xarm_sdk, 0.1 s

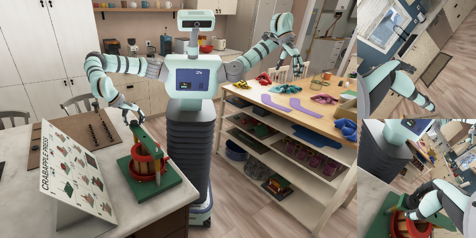R 424 -262 214, 0 0 -100, -32 95 0, 42, tips 13 12 105, 18 67 106, 3 67 105. L 312 390 423, 0 0 -100, -91 -42 0, 81, tips 13 10 103, 18 -89 104, 3 -90 105. Base. Camera 1145 -36 644, -87 -3 -49, -4 100 1
right.set_servo_cartesian([423.5, -261.9, 213.6, 179.9, -0.2, -161.6])
right.set_gripper_position(446)
right.move_thumb(12.5, 11.7, 104.7)
right.move_index(17.8, 66.5, 105.7)
right.move_middle(3.4, 66.6, 105.3)
left.set_servo_cartesian([312.2, 389.8, 422.7, 179.9, -0.1, -65.3])
left.set_gripper_position(850)
left.move_thumb(12.7, 10.3, 103.3)
left.move_index(17.8, -89.0, 104.3)
left.move_middle(3.4, -89.5, 105.2)
base.move(0.0, 0.0, 0.0)

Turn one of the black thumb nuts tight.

right.set_servo_cartesian([422.9, -260.7, 214.1, 179.9, -0.4, -134.3])
right.set_gripper_position(444)
right.move_thumb(12.7, 11.1, 104.7)
right.move_index(17.8, 66.4, 105.7)
right.move_middle(3.4, 66.3, 105.2)
left.set_servo_cartesian([311.9, 390.1, 422.6, 179.9, -0.1, -65.3])
